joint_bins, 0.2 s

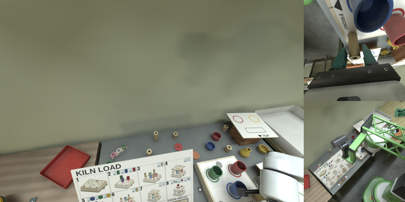R joints 103 84 -134 124 -145 81 -39, 459 -307 886, -8 -49 -87, 98 -17 0, 46. Torso joints 555. Base. Camera 522 168 1483, 71 -23 -67, -31 -95 0

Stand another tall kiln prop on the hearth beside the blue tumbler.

129 136 135 137 136 132 127 125 128 128 128 128
